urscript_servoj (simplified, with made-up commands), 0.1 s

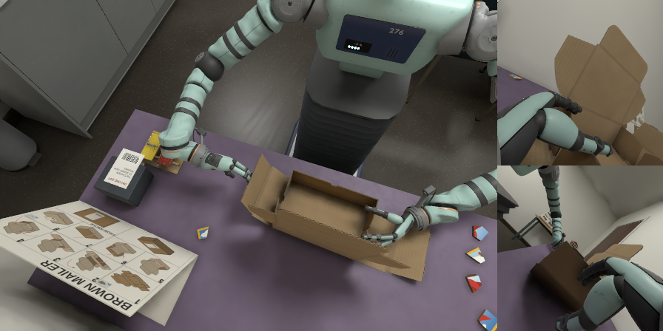R joints 35 49 -12 79 149 -95 -49, 503 -242 86, 5 57 -82, 7 82 57, 60, tips 13 3 104, 17 76 106, 4 76 105. L joints 44 61 -66 98 49 30 75, 514 117 75, 4 -99 -12, -99 -2 -17, 66, tips 25 -6 107, 18 -83 106, 9 -87 105. Torso joints 212. Base. Camera 768 -76 850, -36 -19 -91, -34 94 -6
right: servoj([0.6024, 0.8580, -0.2021, 1.3808, 2.6043, -1.6542, -0.8636])
right: rq_move(66)
right: set_thumb([0.013, 0.003, 0.104])
right: set_index([0.017, 0.076, 0.106])
right: set_middle([0.004, 0.076, 0.105])
left: servoj([0.7717, 1.0604, -1.1596, 1.7022, 0.8519, 0.5185, 1.3137])
left: rq_move(45)
left: set_thumb([0.025, -0.006, 0.107])
left: set_index([0.018, -0.083, 0.106])
left: set_middle([0.009, -0.087, 0.105])
set_torso([0.212])
set_base([0.000, 0.000, 0.0000])

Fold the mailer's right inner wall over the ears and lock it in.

right: servoj([0.6270, 0.8482, -0.2222, 1.4551, 2.5433, -1.5866, -0.8066])
right: rq_move(67)
right: set_index([0.017, 0.076, 0.105])
left: servoj([0.7673, 1.0482, -1.1696, 1.6876, 0.8466, 0.5250, 1.3165])
left: rq_move(28)
left: set_thumb([0.013, 0.000, 0.106])
left: set_middle([0.003, -0.086, 0.105])
set_base([0.000, 0.000, 0.0003])
